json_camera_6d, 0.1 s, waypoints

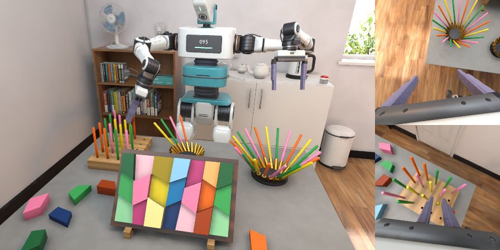R -264 -26 1167, -43 86 29, -18 -39 90, 28. L 470 -176 1215, 2 99 14, -99 3 -11, 128. Base. Camera 598, 1 -92 -39
{"right": {"position": [-0.264, -0.026, 1.167], "rotation": [-0.883, -0.336, -0.327, -0.184, -0.393, 0.901], "gripper": 0.028}, "left": {"position": [0.470, -0.176, 1.215], "rotation": [0.111, 0.138, -0.984, -0.994, 0.031, -0.108], "gripper": 0.128}, "base": [0.000, 0.000, 0.000]}

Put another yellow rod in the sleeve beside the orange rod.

{"right": {"position": [-0.264, -0.010, 1.173], "rotation": [-0.885, -0.339, -0.318, -0.177, -0.387, 0.905], "gripper": 0.028}, "left": {"position": [0.471, -0.177, 1.215], "rotation": [0.112, 0.138, -0.984, -0.994, 0.031, -0.108], "gripper": 0.128}, "base": [0.000, 0.000, 0.000]}
